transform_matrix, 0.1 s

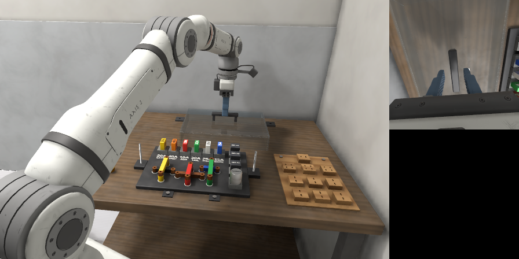R 782 16 93, 0 0 -100, -93 -36 0, 38. Base. Camera -94 -317 458, 80 42 -43, 47 -88 1
matrix: 0.361 -0.933 -0.001 0.782 -0.933 -0.361 0.002 0.016 -0.002 0.000 -1.000 0.093; gripper: 0.038
base: 0.000 0.000 0.000

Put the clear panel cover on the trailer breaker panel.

matrix: 0.361 -0.933 -0.001 0.781 -0.933 -0.361 0.002 0.016 -0.002 0.000 -1.000 0.078
